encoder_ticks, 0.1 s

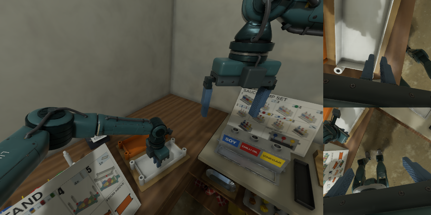R joints 132 41 -102 105 -55 98 -117, 383 -162 1264, 0 0 -100, 0 -100 0, 110. L joints 87 11 -111 76 92 -69 12, 490 23 915, 0 1 -100, -80 -60 -1, 15. Torso joints 480. Base. Camera 119 1 1432, 86 1 -51, 1 -100 0
3554,2517,890,3243,1419,3165,717,110,3035,2169,791,2915,3091,1260,2190,15,480,0,0,2048

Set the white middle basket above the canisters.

3554,2516,890,3243,1419,3165,718,110,2996,2085,804,2778,3096,1255,2143,15,480,0,0,2048
